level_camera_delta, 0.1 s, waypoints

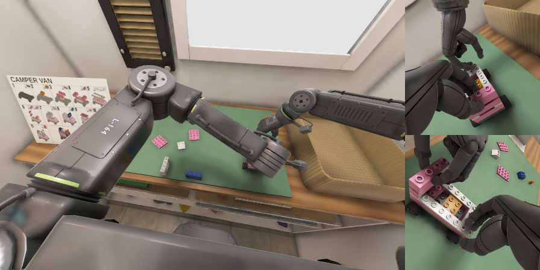R 259 446 329, 26 97 -4, -95 26 17, 20, tips 13 23 104, 20 56 105, 5 56 106, -8 34 56, -18 33 50. L 211 431 236, 23 97 -3, -17 1 -99, 10, tips 13 -27 104, 19 -50 105, 6 -50 105, -8 -35 47, -18 -35 43. Base. Head 8 51. Camera 539, 0 78 62, 100 0 0

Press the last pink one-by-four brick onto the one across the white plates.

R500506502499498501501t500500500i500500500m500500500r500501500l501500500 L500502500500500500490t505463478i497520490m498518490r499499500l501501501 B500500500 E499500
